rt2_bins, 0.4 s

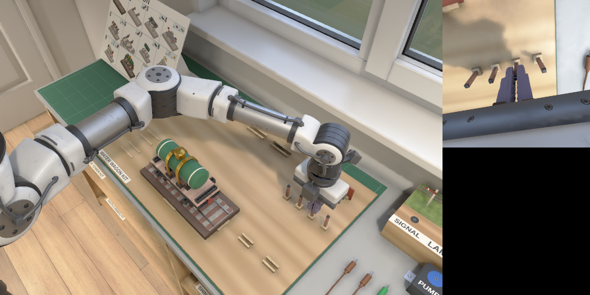R 716 -329 60, 0 0 -100, -16 -99 0, 5. Base. Camera 236 -476 817, 49 44 -75, 62 -78 -5

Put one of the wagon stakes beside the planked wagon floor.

0 118 154 176 128 128 128 255 128 128 128
